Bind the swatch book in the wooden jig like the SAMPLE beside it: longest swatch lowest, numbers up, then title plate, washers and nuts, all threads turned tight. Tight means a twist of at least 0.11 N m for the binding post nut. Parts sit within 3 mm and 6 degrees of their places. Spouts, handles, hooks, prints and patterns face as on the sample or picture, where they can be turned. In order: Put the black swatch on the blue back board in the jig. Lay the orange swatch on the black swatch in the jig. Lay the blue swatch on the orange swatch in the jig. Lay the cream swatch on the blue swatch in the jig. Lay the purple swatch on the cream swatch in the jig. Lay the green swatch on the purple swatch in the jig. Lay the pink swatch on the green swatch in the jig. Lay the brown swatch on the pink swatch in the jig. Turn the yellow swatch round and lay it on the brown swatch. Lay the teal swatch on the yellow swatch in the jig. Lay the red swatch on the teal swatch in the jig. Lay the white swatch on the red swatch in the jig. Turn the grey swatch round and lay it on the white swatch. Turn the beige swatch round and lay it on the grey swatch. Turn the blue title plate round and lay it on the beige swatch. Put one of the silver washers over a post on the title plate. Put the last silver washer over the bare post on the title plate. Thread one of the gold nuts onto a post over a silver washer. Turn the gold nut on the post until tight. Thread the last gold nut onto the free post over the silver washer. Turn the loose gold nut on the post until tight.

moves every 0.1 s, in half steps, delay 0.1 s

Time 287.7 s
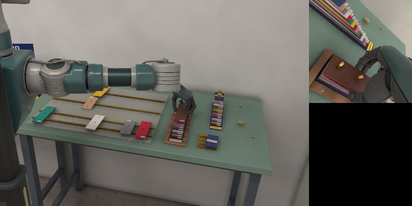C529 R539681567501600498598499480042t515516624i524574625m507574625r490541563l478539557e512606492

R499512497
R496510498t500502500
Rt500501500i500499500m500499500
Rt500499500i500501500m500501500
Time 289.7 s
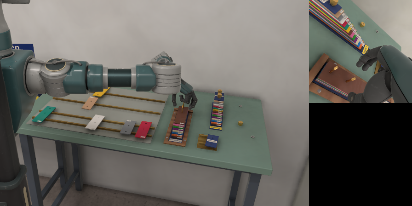C529 R538668567501600499597499477054t515512624i524581625m507581625r490541566l479539559e512605492

R424482539497566497500
R415494542498572495500
R413498541498574495500
R414498539497574497500e454488607
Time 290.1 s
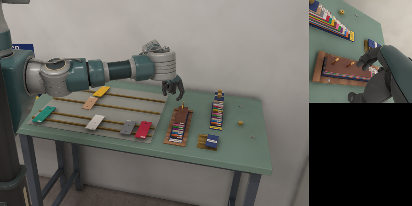C529 R522665575503600497575495433054t515512624i524581625m507581625r490541566l479539559e506601515

R413498541497574497500e448490602
R415496542498574495500e443486593
R415498540500574496500e443486582
R415496542500574496500e441488572
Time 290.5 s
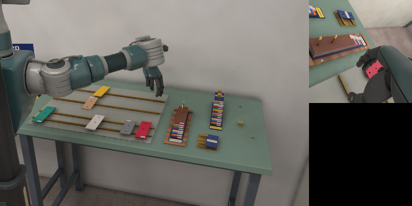C529 R504665584505600493528492404054t515512624i524581625m507581625r490541566l479539559e495598535

R415498540499574497500e444500563
R417500541500574496500
R417500541500574496500
R417500541500574496500
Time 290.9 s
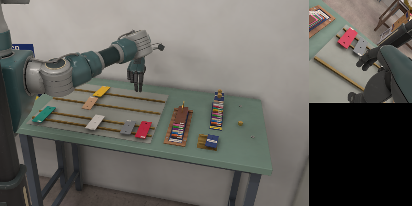C529 R486665593504599491472492404054t515512624i524581625m507581625r490541566l479539559e484599546

R418500539500574496500
R418502539502574496500
R416504538502574496500
R416502538500574496500
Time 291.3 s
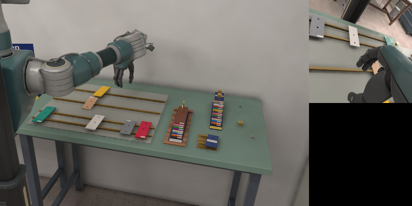C529 R468666602502599489425494434054t515512624i524581625m507581625r490541566l479539559e482601548

R417502541500574496500e504494495
R417502541502574496500
R418504539502574496500
R423510537502572496500
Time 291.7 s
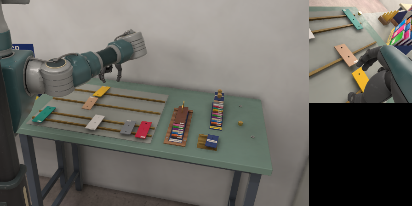C529 R449666611499599487401497483054t515512624i524581625m507581625r490541566l479539559e483599547

R438530528502556496500
R456550520501538498500
R476554509503520499500
R493544501
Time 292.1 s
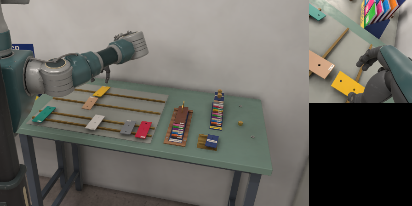C529 R437674617497599487402499520054t515512624i524581625m507581625r490541566l479539559e483601547

R500524496
R499506497
hold
hold
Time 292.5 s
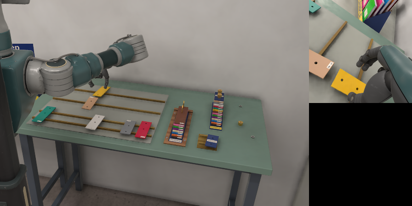C529 R437679617497599489402499521054t515512624i524581625m507581625r490541566l479539559e484603547

hold
hold
R500498496
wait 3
R499512497
